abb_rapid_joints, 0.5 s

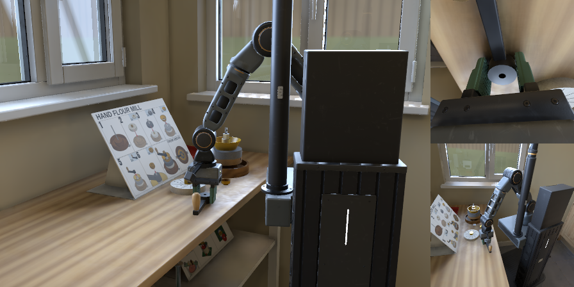R joints -94 33 120 0 27 -79, 32 383 799, 0 0 -100, 11 99 0, 39. Torso joints 463. Base. Camera -1286 192 1274, 97 12 -22, 12 -99 0
MoveAbsJ [-94.2,32.7,120.4,-0.3,26.7,-79.0], vmax, fine, tool0;
g_MoveTo 38.5;
Set_torso [463.1];
Set_base [0.0,0.0,0.0];

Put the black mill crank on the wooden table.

MoveAbsJ [-94.1,33.7,119.9,-0.4,26.6,-79.1], vmax, fine, tool0;
g_MoveTo 50.5;
